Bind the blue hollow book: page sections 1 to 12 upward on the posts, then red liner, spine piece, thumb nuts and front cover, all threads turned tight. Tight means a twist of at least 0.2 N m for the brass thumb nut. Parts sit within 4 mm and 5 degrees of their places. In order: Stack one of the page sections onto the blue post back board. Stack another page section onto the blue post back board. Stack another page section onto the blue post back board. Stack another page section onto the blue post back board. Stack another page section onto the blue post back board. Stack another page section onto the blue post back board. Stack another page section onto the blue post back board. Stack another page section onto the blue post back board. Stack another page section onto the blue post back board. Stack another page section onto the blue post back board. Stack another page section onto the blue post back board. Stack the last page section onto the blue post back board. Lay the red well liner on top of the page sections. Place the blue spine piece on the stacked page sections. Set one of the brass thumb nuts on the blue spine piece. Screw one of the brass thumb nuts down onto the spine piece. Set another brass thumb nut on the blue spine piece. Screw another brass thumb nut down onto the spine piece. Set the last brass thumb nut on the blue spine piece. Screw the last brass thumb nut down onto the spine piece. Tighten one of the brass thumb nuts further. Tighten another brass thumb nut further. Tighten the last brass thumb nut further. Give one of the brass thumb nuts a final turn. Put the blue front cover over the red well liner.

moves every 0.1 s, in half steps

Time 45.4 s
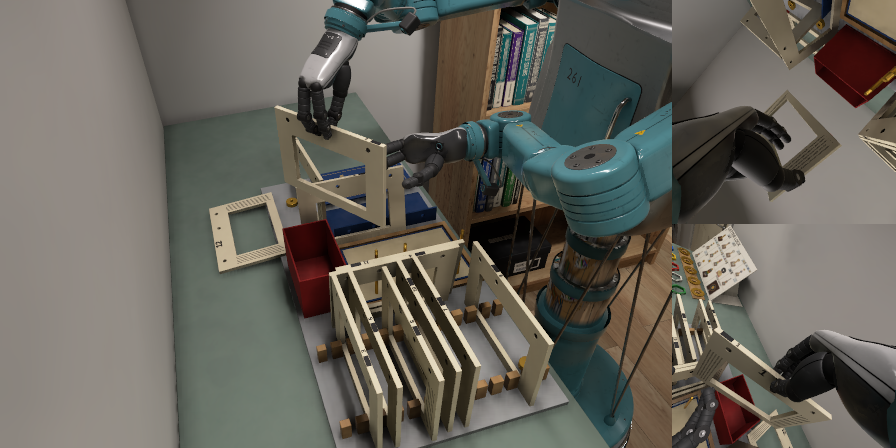C539 R497602433496600495432494427003t515538625i524555626m507556625e537584516 L521622426437500422578500437045t515483624i524423626m506423625e580598381

L494500494
hold
hold
hold
hold
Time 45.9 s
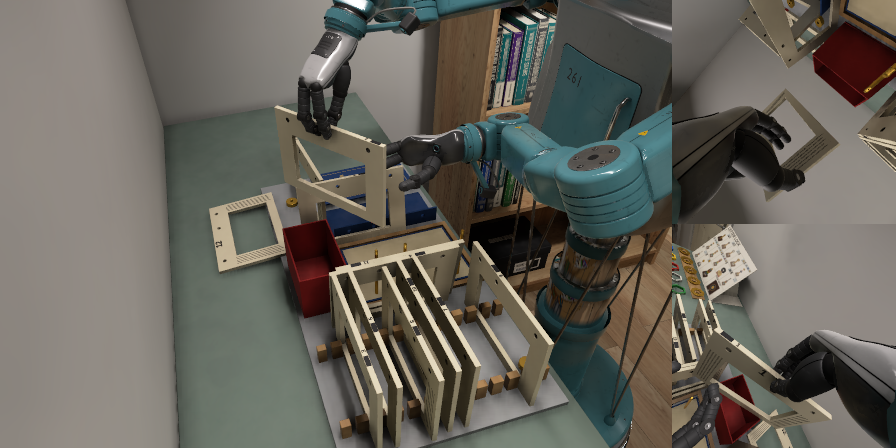C539 R496602433496600495432494427003t515538625i524555626m507556625e537584516 L520622425437500422578500437045t515483624i524423626m506423625e580598380

L495500494
L490500486
Rt504518493m499491495 L482500478499502502500
L479500473
